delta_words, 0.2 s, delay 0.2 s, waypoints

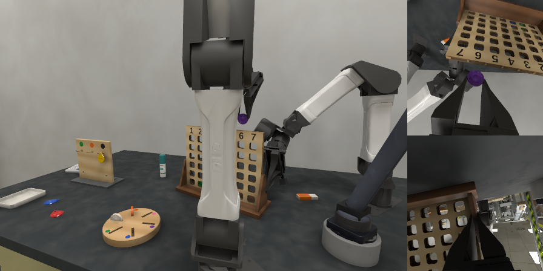R 183 257 567, -51 48 -72, 82 0 -58, 8. L 113 39 588, 33 83 45, -80 -1 60, 31. Camera 317, 0 17 99, 100 0 0

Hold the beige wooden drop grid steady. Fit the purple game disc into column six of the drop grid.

R right 1 tipaway 0 close 8 L down 12 near 2 tipnear 3 tipleft 1 close 4
